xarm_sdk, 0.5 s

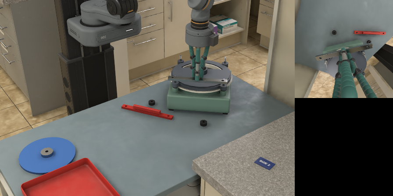R 619 127 187, -2 0 -100, -23 -97 1, 17. Base. Camera 1741 -803 993, -72 45 -53, 55 84 -3
arm.set_servo_cartesian([618.6, 126.7, 186.7, 179.7, 0.8, -13.2])
arm.set_gripper_position(112)
base.move(0.0, 0.0, 0.0)

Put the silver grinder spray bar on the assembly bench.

arm.set_servo_cartesian([671.4, 67.2, 101.8, 179.8, 0.5, -13.2])
arm.set_gripper_position(76)
